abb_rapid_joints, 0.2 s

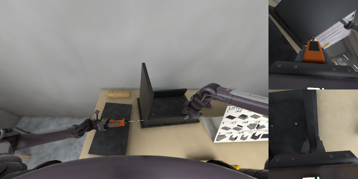R joints 92 71 -119 104 -63 -6 26, 400 -372 877, 0 0 -100, -100 -9 0, 18. L joints 37 57 -101 84 21 59 -83, 357 112 870, 9 -100 0, -64 -6 77, 42. Torso joints 798. Base. Head 0 50. Camera 128 -1 1505, 64 0 -77, 0 -100 0
T_ROB_R: MoveAbsJ [91.8,71.4,-119.4,104.3,-62.9,-6.3,26.4], vmax, fine, tool0;
T_ROB_R: g_MoveTo 17.8;
T_ROB_L: MoveAbsJ [37.1,56.9,-101.1,84.5,21.3,59.0,-83.4], vmax, fine, tool0;
T_ROB_L: g_MoveTo 41.8;
Set_torso [798.1];
Set_base [0.0,0.0,0.0];
Set_head [-0.1,49.9];

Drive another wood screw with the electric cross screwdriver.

T_ROB_R: MoveAbsJ [90.3,70.1,-120.0,103.8,-61.2,-6.7,27.0], vmax, fine, tool0;
T_ROB_R: g_MoveTo 0.0;
T_ROB_L: MoveAbsJ [37.3,56.5,-101.0,84.7,21.0,58.4,-83.4], vmax, fine, tool0;
T_ROB_L: g_MoveTo 31.8;
Set_torso [797.1];
Set_base [0.0,-0.2,0.0];
